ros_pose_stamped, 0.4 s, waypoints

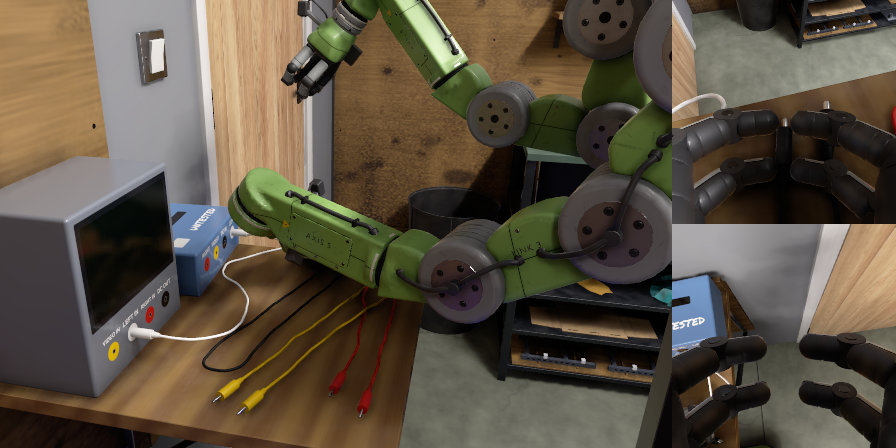R 577 -338 1130, 60 -8 -80, -14 -99 -1, 19, tips 18 -18 130, 18 18 131, -18 18 131, -18 -18 131. L 477 -172 876, -24 -73 -64, -95 31 0, 7, tips 18 11 131, 18 -12 131, -18 -12 131, -18 12 131. Base. Camera 288 749 1324, 18 -91 -38, -98 -20 1
right_pose: {position: {x: 0.5773, y: -0.3377, z: 1.1302}, orientation: {x: 0.945, y: -0.069, z: 0.319, w: 0.020}}
right_gripper: {position: 0.0194}
right_thumb: {thumb_x: 0.0182, thumb_y: -0.0179, thumb_z: 0.1301}
right_index: {index_x: 0.0184, index_y: 0.0175, index_z: 0.1305}
right_middle: {middle_x: -0.0184, middle_y: 0.0176, middle_z: 0.1310}
right_ring: {ring_x: -0.0184, ring_y: -0.0178, ring_z: 0.1310}
left_pose: {position: {x: 0.4766, y: -0.1716, z: 0.8759}, orientation: {x: 0.532, y: -0.733, z: 0.247, w: 0.344}}
left_gripper: {position: 0.0066}
left_thumb: {thumb_x: 0.0184, thumb_y: 0.0111, thumb_z: 0.1307}
left_index: {index_x: 0.0184, index_y: -0.0115, index_z: 0.1308}
left_middle: {middle_x: -0.0184, middle_y: -0.0119, middle_z: 0.1306}
left_ring: {ring_x: -0.0184, ring_y: 0.0124, ring_z: 0.1307}
base: {forward: 0.0000, left: 0.0000, turn_left: 0.000}

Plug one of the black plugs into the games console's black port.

right_pose: {position: {x: 0.5775, y: -0.3378, z: 1.1300}, orientation: {x: 0.945, y: -0.069, z: 0.319, w: 0.020}}
right_gripper: {position: 0.0190}
right_index: {index_x: 0.0184, index_y: 0.0170, index_z: 0.1304}
right_middle: {middle_x: -0.0184, middle_y: 0.0182, middle_z: 0.1304}
right_ring: {ring_x: -0.0184, ring_y: -0.0185, ring_z: 0.1305}
left_pose: {position: {x: 0.4766, y: -0.1717, z: 0.8751}, orientation: {x: 0.532, y: -0.733, z: 0.247, w: 0.344}}
left_gripper: {position: 0.0000}
left_thumb: {thumb_x: 0.0184, thumb_y: 0.0052, thumb_z: 0.1307}
left_index: {index_x: 0.0184, index_y: -0.0035, index_z: 0.1308}
left_middle: {middle_x: -0.0184, middle_y: -0.0129, middle_z: 0.1305}
left_ring: {ring_x: -0.0184, ring_y: 0.0128, ring_z: 0.1309}
base: {forward: 0.0003, left: 0.0000, turn_left: 0.000}
